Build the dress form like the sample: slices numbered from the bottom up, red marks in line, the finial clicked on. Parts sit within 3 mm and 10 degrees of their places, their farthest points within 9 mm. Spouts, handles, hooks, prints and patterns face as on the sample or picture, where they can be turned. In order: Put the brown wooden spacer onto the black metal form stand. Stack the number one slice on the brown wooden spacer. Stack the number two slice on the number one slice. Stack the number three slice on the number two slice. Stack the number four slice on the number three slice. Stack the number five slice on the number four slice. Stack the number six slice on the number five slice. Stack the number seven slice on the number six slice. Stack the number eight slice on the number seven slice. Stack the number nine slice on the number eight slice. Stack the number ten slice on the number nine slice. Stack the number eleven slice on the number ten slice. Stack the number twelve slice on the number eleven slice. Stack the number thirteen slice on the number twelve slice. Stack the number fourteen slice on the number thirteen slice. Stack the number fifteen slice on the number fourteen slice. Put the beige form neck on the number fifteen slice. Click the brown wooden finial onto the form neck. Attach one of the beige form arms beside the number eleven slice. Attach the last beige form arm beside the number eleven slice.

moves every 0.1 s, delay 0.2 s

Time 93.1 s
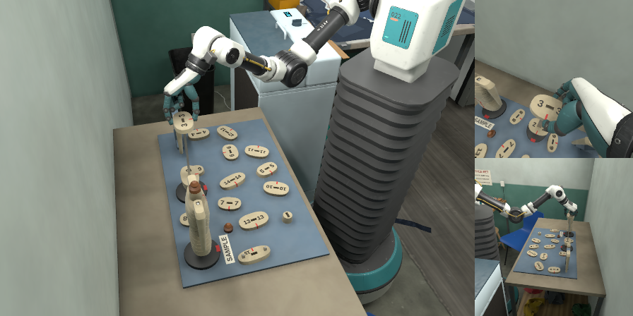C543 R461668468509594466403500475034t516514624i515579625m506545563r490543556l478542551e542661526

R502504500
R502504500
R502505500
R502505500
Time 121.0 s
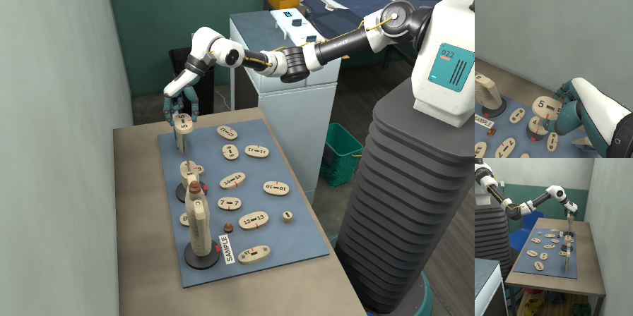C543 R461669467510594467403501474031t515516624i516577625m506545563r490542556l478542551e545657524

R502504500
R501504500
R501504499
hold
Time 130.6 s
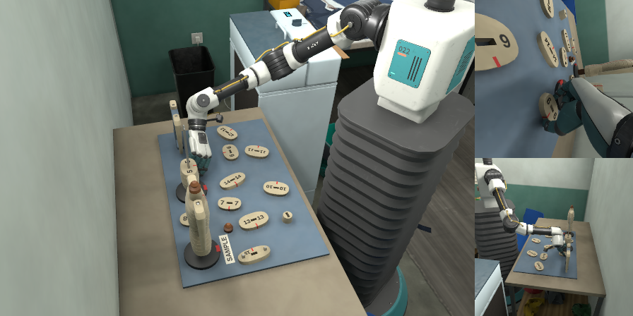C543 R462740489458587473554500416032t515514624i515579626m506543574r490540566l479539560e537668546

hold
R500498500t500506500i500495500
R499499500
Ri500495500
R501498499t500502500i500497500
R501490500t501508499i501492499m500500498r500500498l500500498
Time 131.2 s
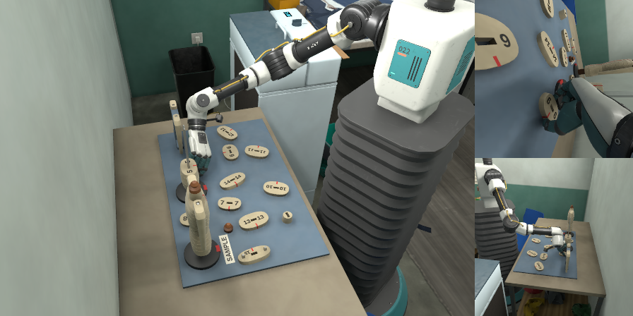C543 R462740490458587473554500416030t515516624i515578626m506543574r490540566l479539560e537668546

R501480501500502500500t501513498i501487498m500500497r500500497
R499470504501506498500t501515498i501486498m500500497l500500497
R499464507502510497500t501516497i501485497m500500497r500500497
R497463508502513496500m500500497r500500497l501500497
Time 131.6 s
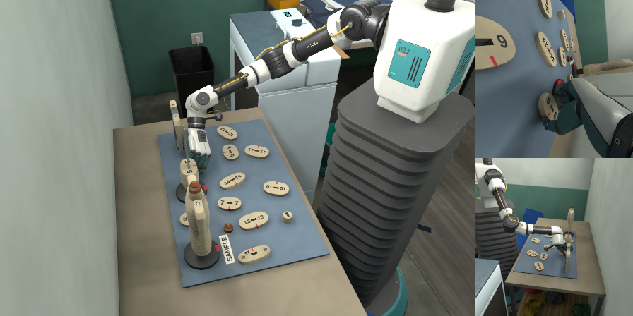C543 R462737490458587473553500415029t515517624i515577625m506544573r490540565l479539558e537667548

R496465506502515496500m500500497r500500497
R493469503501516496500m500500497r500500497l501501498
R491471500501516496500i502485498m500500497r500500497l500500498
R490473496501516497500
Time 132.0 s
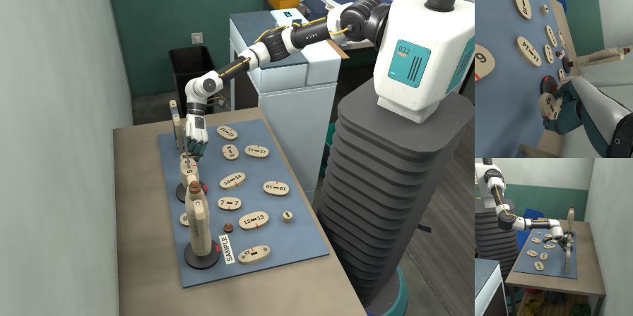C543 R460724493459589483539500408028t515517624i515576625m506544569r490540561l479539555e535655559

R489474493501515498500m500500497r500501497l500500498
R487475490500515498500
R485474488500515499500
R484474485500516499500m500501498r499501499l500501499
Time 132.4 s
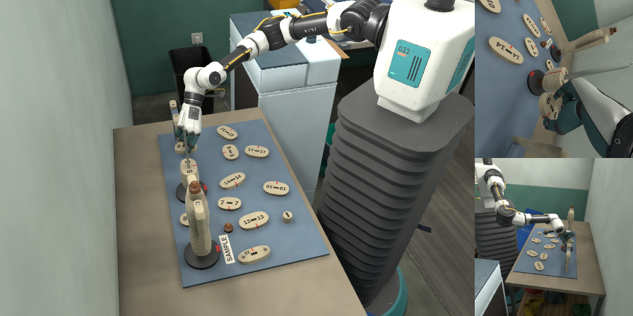C543 R456713493460591493518500402028t515518624i515577625m506544566r490540558l479540553e533648562

R483472482500517500500
R483471481500518501500
R483469481500519502500r500502499l500501499
R485468482500520502500
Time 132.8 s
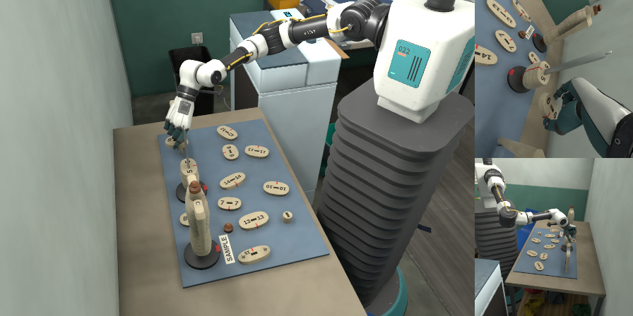C543 R450704488461592501497500400028t515518624i515577625m506544563r490541557l478541552e532652558

R486467483501520502500
R489468486501520502500
R491468488501520503500
R493467490502520503500
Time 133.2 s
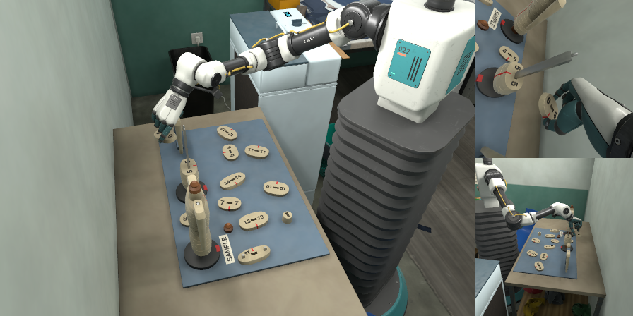C543 R443692481461591512470500404028t515518624i515577625m506545563r490543556l478542551e530662546

R493467490502520503500
R494467489502520503500
R494467489502520502500
R495467488503520502500
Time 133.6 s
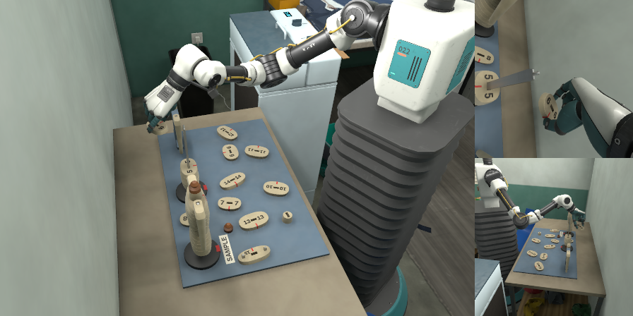C543 R439679478463590524446500416028t515518624i515577625m506545563r490543556l478542551e528668529

R495468488503520502500
R496471488503518502500
R496476490502516502500
R498484493502511502500
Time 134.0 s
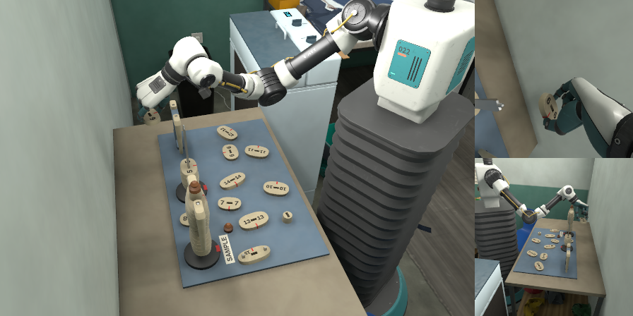C543 R437667473469588535425500434028t515518624i515577625m506545563r490543556l478542551e525668507

R500492496502507501500
hold
hold
hold
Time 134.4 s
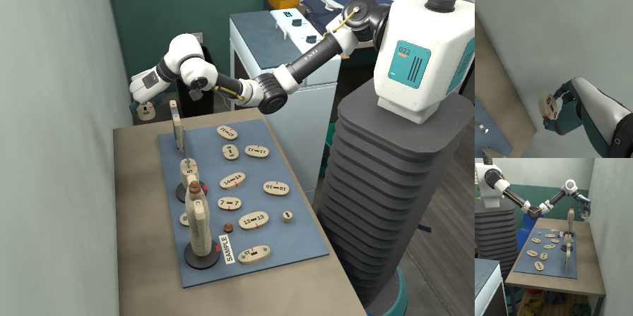C543 R436661470474587542415500448028t515518624i515577625m506545563r490543556l478542551e524664494

hold
R502498499
B498503500
B492511500
B484522500
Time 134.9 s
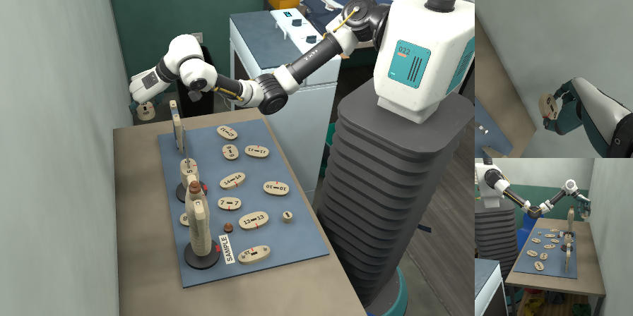C543 R436661470474587543414500448028t515518624i515577625m506545563r490543556l478542551e524664493

R506495499500501501500 B477532500
B473538500
B473538500
B477532500
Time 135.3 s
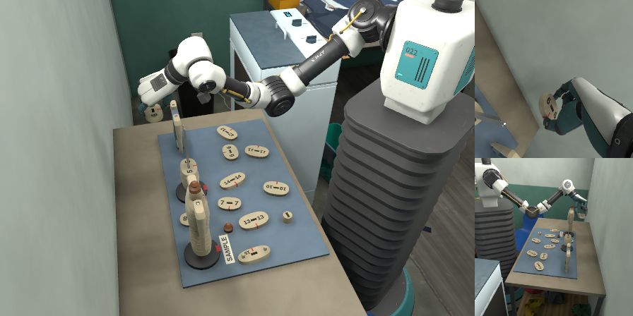C543 R444661469475587543414501449028t515518624i515577625m506545563r490543556l478542551e534664491

B484522500
B493510500
hold
hold
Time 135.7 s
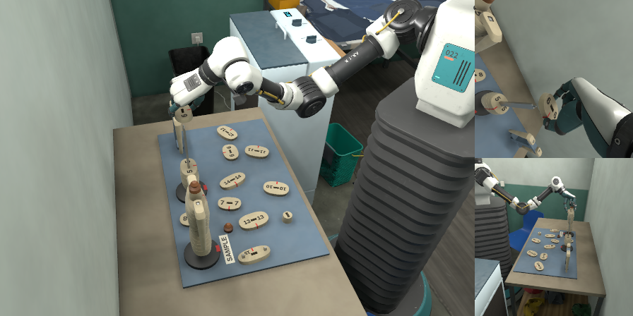C543 R464659465474586543414499449028t515518624i515577625m506545563r490543556l478542551e549664488

hold
hold
hold
hold
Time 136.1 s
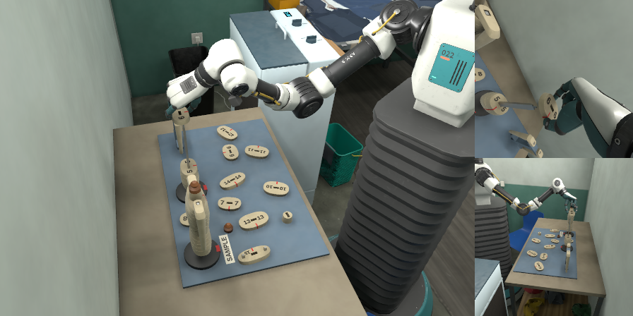C543 R460662466475587543414501449028t515518624i515577625m506545563r490543556l478542551e550664488

R502498500
hold
hold
hold
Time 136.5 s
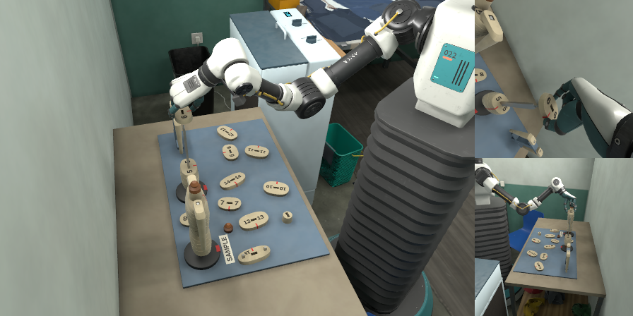C543 R462660466474586543414500449028t515518624i515577625m506545563r490543556l478542551e550664488

R503504500
R503510500
R503515500
R502512500
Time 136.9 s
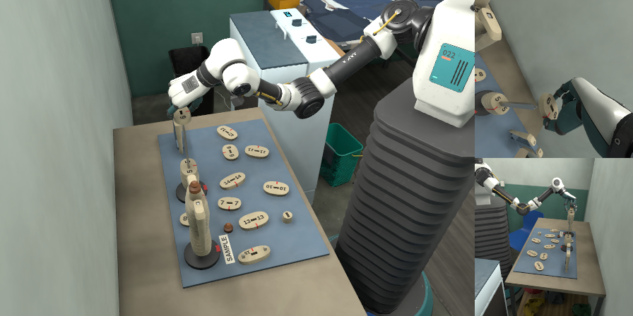C543 R462661466475587543414500449028t515518624i515577625m506545563r490543556l478542551e550664488

R502507500
hold
hold
hold
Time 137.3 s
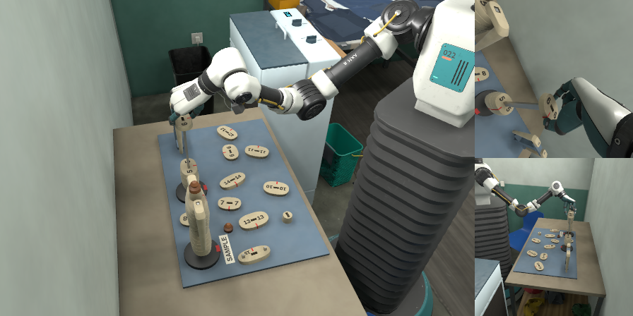C543 R462667466475587543414500449028t515518624i515577625m506545563r490543556l478542551e552667490

hold
hold
R502498500
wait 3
R502499500499502500500t502515498
R502500500
R502502500499502500500
R502504500500502500500
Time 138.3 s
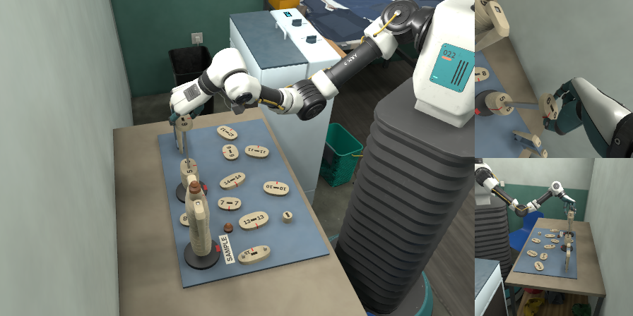C543 R462667466475587543414500450028t515518624i515577625m506545563r490543556l478542551e552667490

R502505500
R501504499
R501505500
R502504500
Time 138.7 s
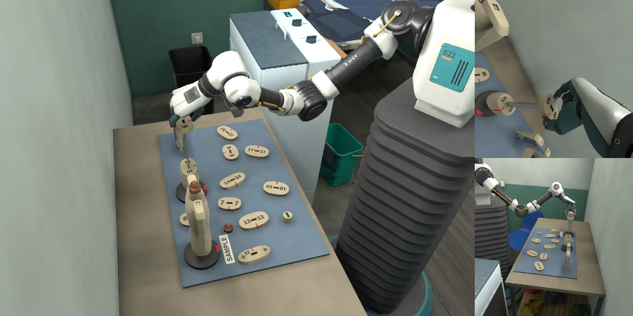C543 R462669466476587543412500452028t516518625i515577625m506545563r490543556l478542551e553668490

R502504500
R502504500
R502503500
hold
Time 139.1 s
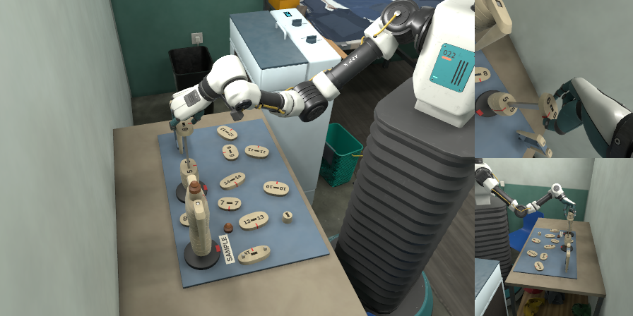C543 R462671466476587543412500452028t516518625i515577625m506545563r490543556l478542551e553669490

hold
R502504500
R502509500499500500500
R502508501497500499500
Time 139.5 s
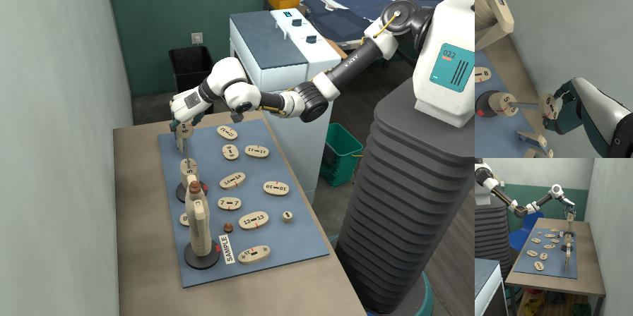C543 R462673466476587543412500452028t516518625i515577625m506545563r490543556l478542551e554669490

R501502502494500497500
R501498502490500495500
R500497502487500493500
R500497503485500492500
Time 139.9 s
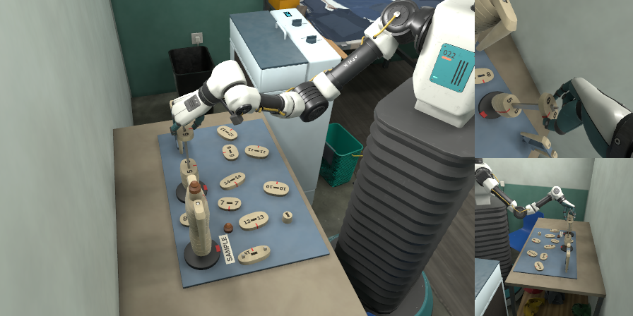C543 R462676466478589540412500452028t516518625i515577626m506545563r490543556l478542551e554670493

R500496503484500491500
R501497503483500491500
R500497503484500492500
R500497503484500492500
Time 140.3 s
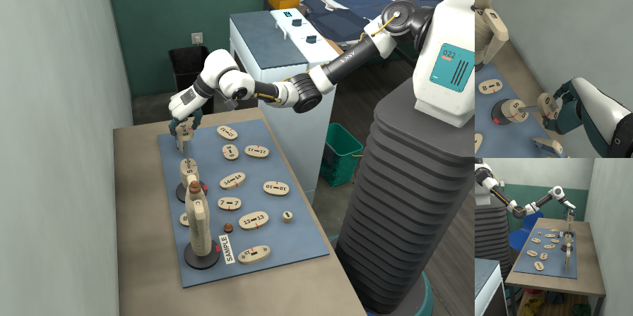C543 R462676466488597522412500452028t516518625i515577626m506545563r490543556l478542551e550667501

R500497503484500491500
R500498503484500491500
R500498503483500491500
R501498503484500492500
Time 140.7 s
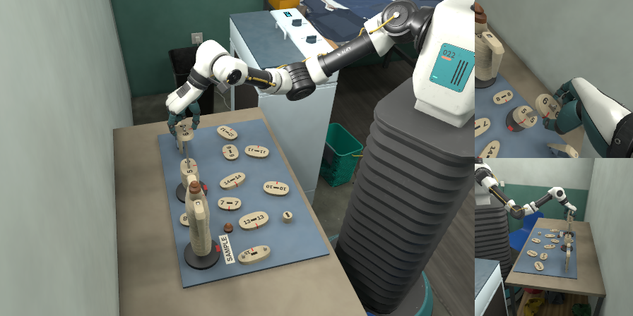C543 R462676466500600501412500452028t516518625i515577625m506545563r490543556l478542551e547663511

R501499503484500492500
R501500502487500493500t500514497
R501504502490500495500
R501516501494500497500
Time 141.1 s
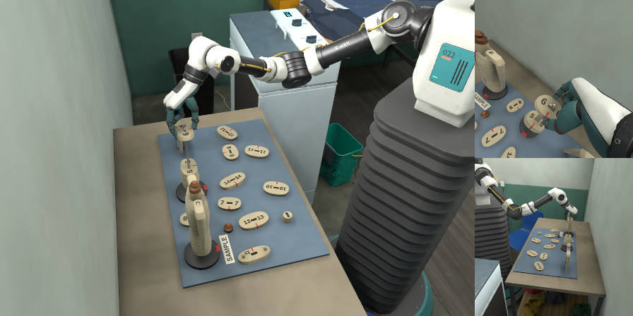C543 R462676467511597479412500452028t516518625i515577625m506545563r490543556l478542551e546658521

R502530500
R502543500
R502549500
R502550500
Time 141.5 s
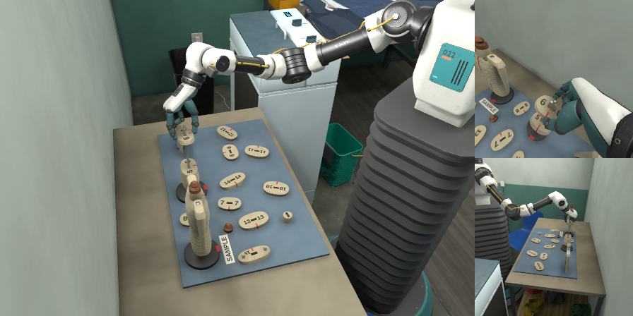C543 R462680467516594470412500452028t516518624i515577626m506545563r490543556l478542551e547659524

R502545500
R502535500
R502525500
R502516500
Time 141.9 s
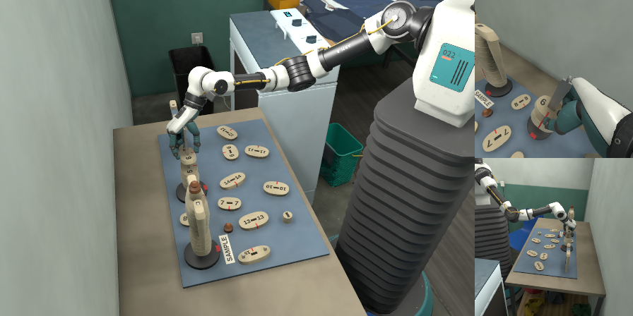C543 R462701467517594470412500452028t516518624i515577626m506545563r490543556l478542551e550664521

R502510500
R502504500
hold
hold
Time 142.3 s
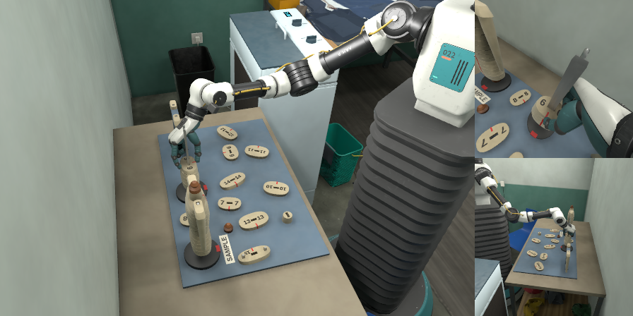C543 R462709467516594470412500452028t516519624i515577626m506545563r490543556l478542551e551667519

hold
R502499500t500507499i501492499
R502497501t500501500i500500501
R500493504t500498500i500502500
R498488508500502500500t500496500i500503500
R498484512501506501500t500490500i500507499m500499503r500499502l500499501
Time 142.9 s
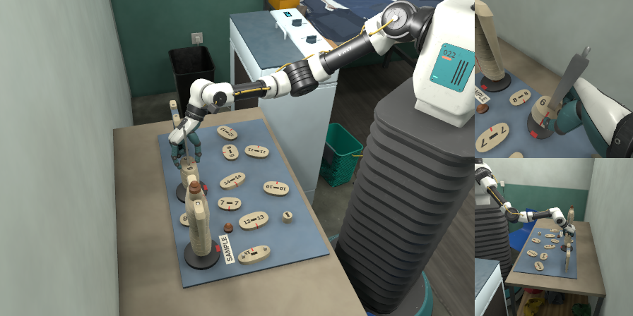C543 R462709467516594470412500452028t516518624i515578626m506545563r490543556l478542551e551667519

R501485513501510501500t500491500m500499506r500497503l501497503
R505489511501514501500i500504500m500500507r500498506l500499504
R507493507501516500500t499498500m500500506r500499504l500499503
R509496504502517500500m500500506l501500506
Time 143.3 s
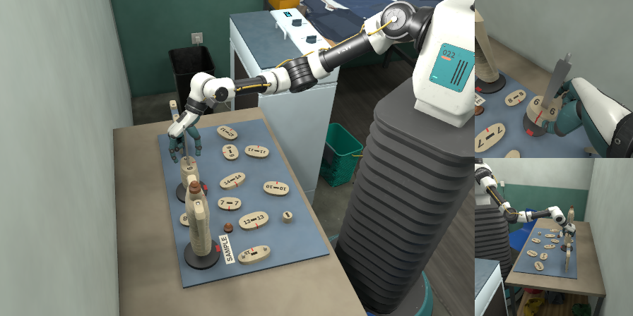C543 R460705471514594470409500459039t516510624i515585625m506544565r490542557l478540552e552666524

R510497502502517500500r500500502
R512498500501518500500r500500502
R512498500501519500500r500500502
R514498499501519500500r500500502
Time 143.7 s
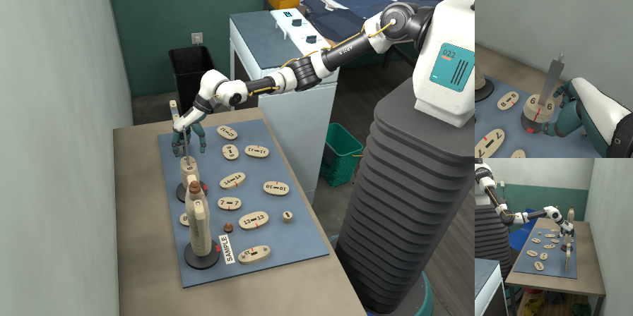C543 R463704474506595469402500480042t515508624i515586626m506544573r490541562l479539558e556669529

R515498499501520500500r500500502
R515498498501520500500r500500502
R515499497500520500500
R515499495500520500500
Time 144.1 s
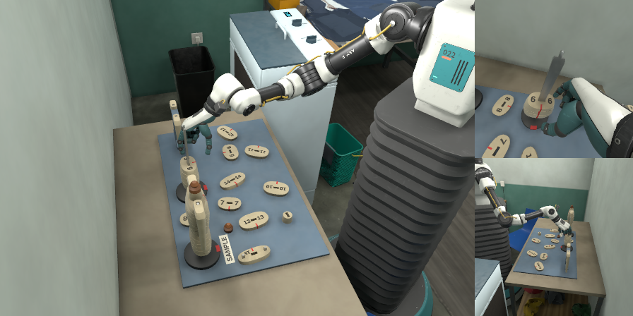C543 R467704474498595470400500506042t515508624i515586626m506544574r490540565l479539559e562674528

R515500495500520500500t500501500
R516501493500520500500t500506500i500496500
R516503493500520500500t500501500i500501500
R516505492500520500500t500506500i500495500
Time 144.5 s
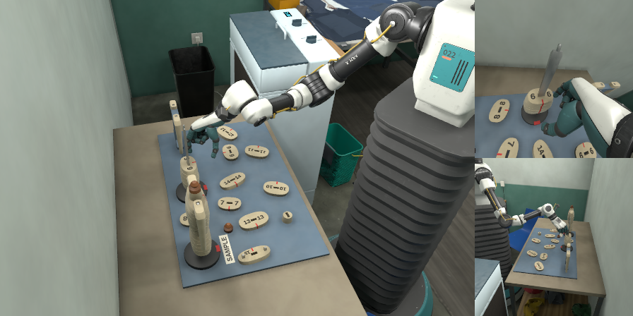C543 R472704473491595471405500530042t515508624i515586626m506544574r490540566l479540559e567680522

R515508491500520500500t500498500i500501500
R515510489500520500500
R514512488500520500500
R514513487500520501500t500498500
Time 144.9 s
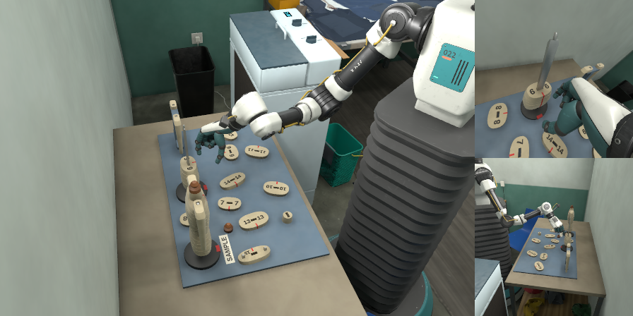C543 R478706470482595475419500558036t515513624i515583626m506544574r490540566l479540559e572685510

R514514487500520501500
R515516486500520500500
R515516486500520500500
R515515486500520500500
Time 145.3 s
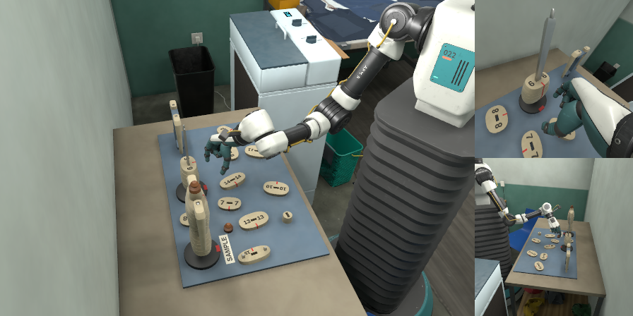C543 R483712465475595480438500578040t515509624i515585626m506544574r490540566l479540559e577688497

R515514486500520501500
R515513486499520501500
R516514486499520501500
R515513486500520501500
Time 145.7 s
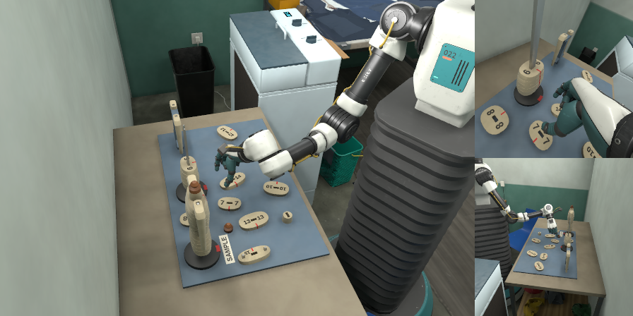C543 R489718460470595488462500592040t515509624i515585626m506544574r490540566l479540559e580687485

R515514486500520501500
R514514487500518501500
R512515489500515501500
R508514493500511500500
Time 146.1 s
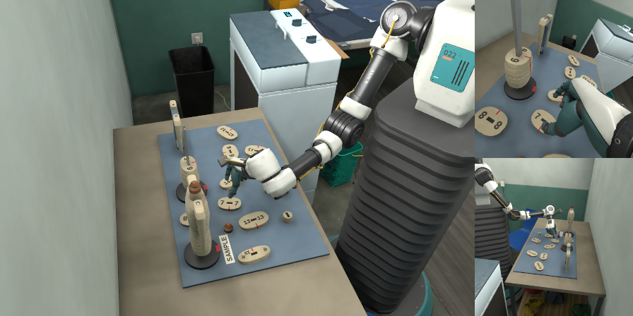C543 R494725455467594496488500599040t515509624i515585626m506544574r490540566l479540559e580683475

R503512496500507500500
R501507499
hold
R502499500
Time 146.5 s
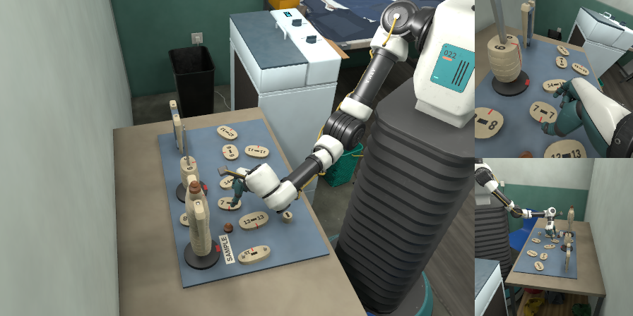C543 R497731452466594502505500600040t515509624i515585626m506544574r490540566l479540559e578680469

hold
hold
R500505500
R498511500
R497514500499500500500
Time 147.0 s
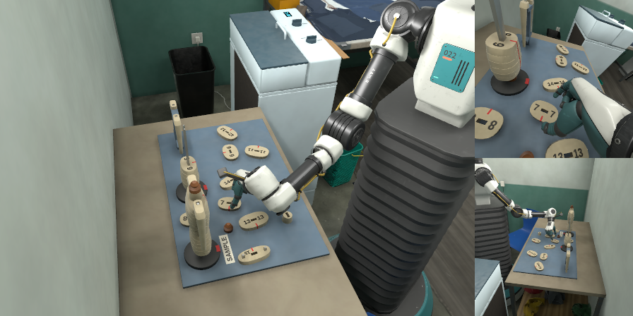C543 R497732452466594502506500600040t515509624i515585626m506544574r490540566l479540559e578679469

R497512500t500505500i500496500
R497511500
R498509501i500496500
Rt500502500
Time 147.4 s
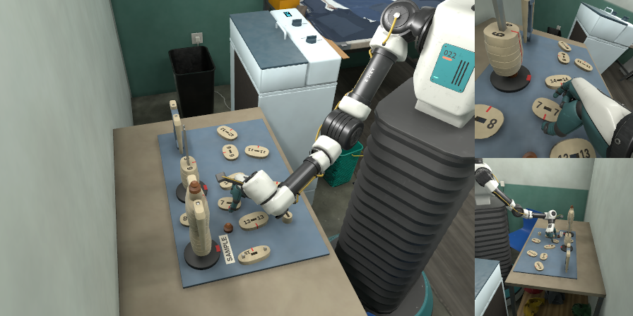C543 R496737452466594501506500600039t515510624i515584626m506544574r490540566l479540559e576678468

R501500500t500507499i500493499m500500498r500500499l500500499
Rt500502500i500497500m500500501r500500501l500499500
Rt500499500i499501500m500500501
Rr500500501l500500501
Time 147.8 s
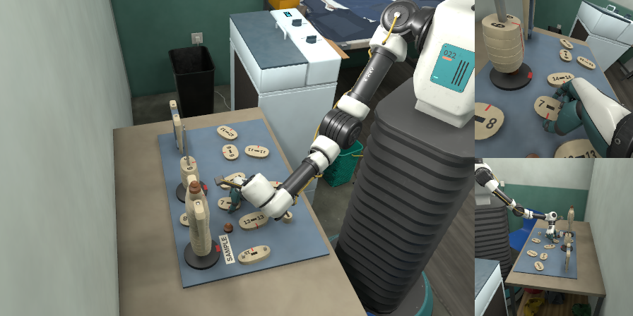C543 R495740452466594501506501600031t515515624i515579626m506544574r490540566l479540559e575677467

Rt500505500i500495500r500500499
R501499499t501511499i501488499m500500497r500500497l500501498
R501500499t501515498i502484498l501500497
Rm500500497r500500497l501500497
R501495500500499500500t501515498i502484497m500500497r500500497l501500497
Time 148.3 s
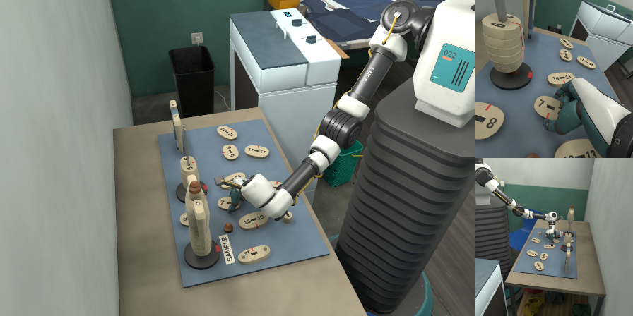C543 R495740452466594501506501600029t515517624i515577626m506544573r490540564l479540559e575677467

R501487500m500500497r500500497
R499476501500496500500m500500497r500500497l500500498
R496467502500491500500m500500497r500500497l500500498
R494463504500486500500
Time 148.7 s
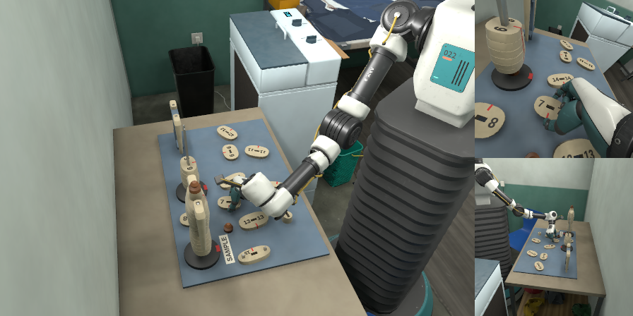C543 R495737451466594501504500600028t515517624i515576625m506544569r490540561l479540555e575677468

R492462504500482500500t501516497m500500497r500501497l500501498
R491464504501481499500
R490466503501480499500m500500497l500501498
R491469503500480500500
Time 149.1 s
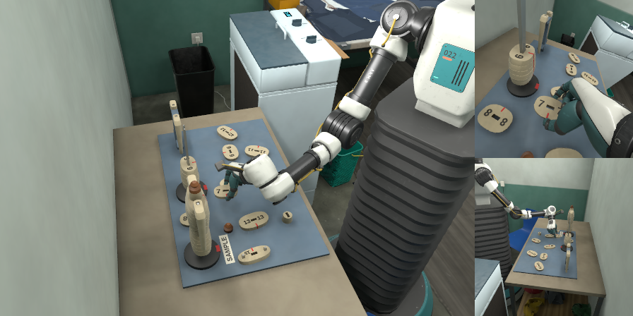C543 R492724452467594494484501599028t515517624i515576625m506544566r490541558l479540553e578682473

R491470504500480500500m500501498r499501499l500501499
R492468504500480500500
R491467504500480500500
R492468503500480501500r500502499
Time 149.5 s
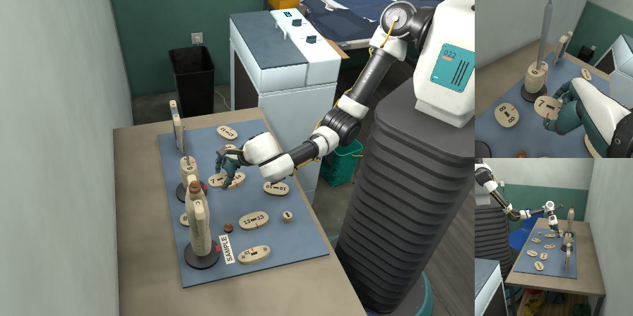C543 R488712453471595486458501591028t515517624i515576625m506544563r490541556l478541551e579684479

R492467504500480501500
R493466503500480500500
R492465503500480500500
R493465503500481500500
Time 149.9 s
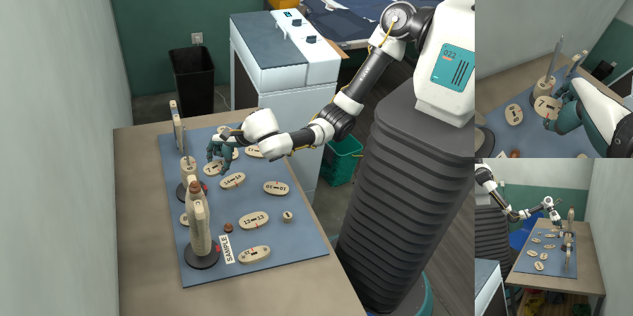C543 R484700455475594478435500576029t515517624i515576625m506545563r490543556l478542551e576685485

R493465503500481500500
R493464503500480500500
R492464504500480500500
R491465504500480500500
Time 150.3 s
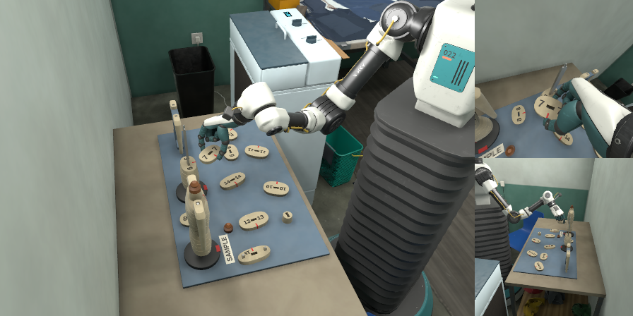C543 R481687456482595473417500556029t515517624i515576625m506545563r490543556l478542551e569683492

R491468505500480500500
R489470506500480500500
R488473508500480500500
R486476509500481500500
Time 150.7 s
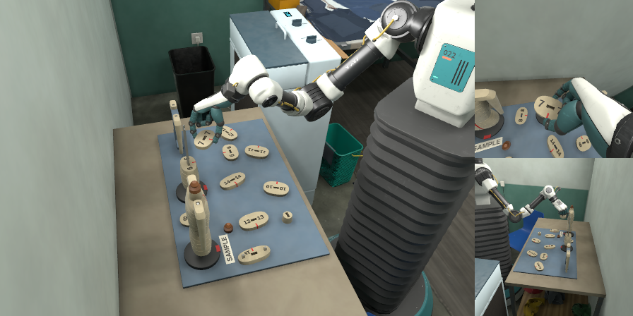C543 R477674457491595469405500531029t515517624i515576625m506545563r490543556l478542551e560677501

R484479510499480500500
R482484511499480500500
R480487513499480501500
R480492514499481500500
